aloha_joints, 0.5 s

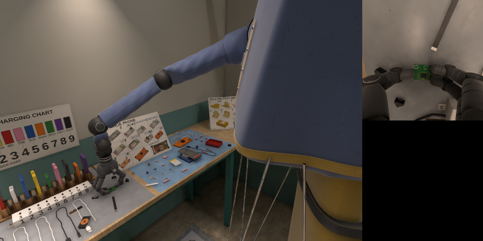R joints 71 18 -104 73 -66 -11 83, 799 -46 3, 0 1 -100, 48 88 0, 34, tips 0 -29 159, 15 27 160, -15 27 160. Torso joints 919. Base. Camera 155 648 676, 30 -89 -33, -95 -30 -5
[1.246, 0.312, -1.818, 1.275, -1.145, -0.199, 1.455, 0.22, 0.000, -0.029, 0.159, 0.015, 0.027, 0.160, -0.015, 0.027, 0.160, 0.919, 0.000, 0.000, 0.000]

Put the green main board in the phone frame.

[1.281, 0.370, -1.791, 1.381, -1.196, -0.207, 1.499, 0.13, 0.000, -0.026, 0.157, 0.015, 0.025, 0.159, -0.015, 0.024, 0.159, 0.919, 0.000, 0.000, 0.000]
